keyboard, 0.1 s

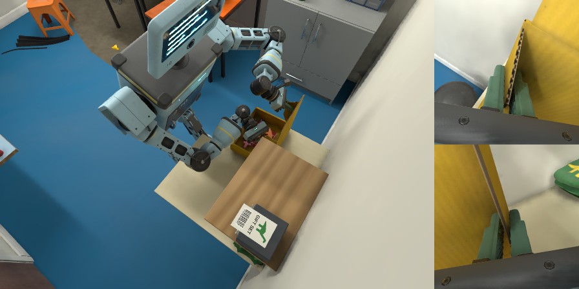R 202 1016 502, 56 21 -80, -82 2 -57, 10. L 327 962 686, 79 58 -20, -22 -3 -97, 8. Base. Camera 1936, -3 89 46, 100 3 0

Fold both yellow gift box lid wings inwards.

R> d1 w1 e2 x1 L> s2 q3
